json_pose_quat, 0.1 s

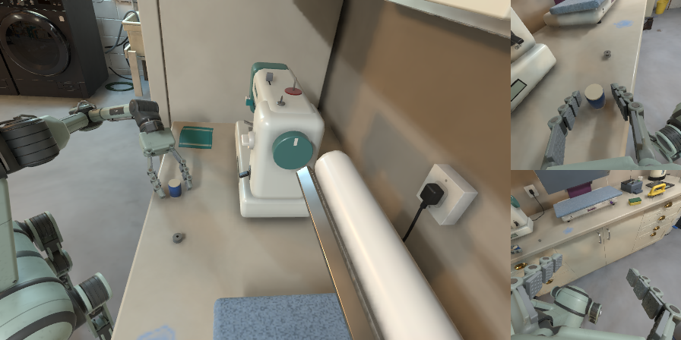R 260 -265 276, 74 38 -56, 23 -92 -32, 116. L 335 417 26, 81 -26 -53, -30 -95 0, 60. Camera 822 91 525, -47 65 -60, 77 64 9
{"right": {"position": [0.260, -0.265, 0.276], "rotation": [0.199, -0.881, -0.035, -0.427], "gripper": 0.116}, "left": {"position": [0.335, 0.417, 0.026], "rotation": [0.074, 0.864, -0.134, 0.479], "gripper": 0.060}}

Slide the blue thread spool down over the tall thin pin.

{"left": {"gripper": 0.024}}
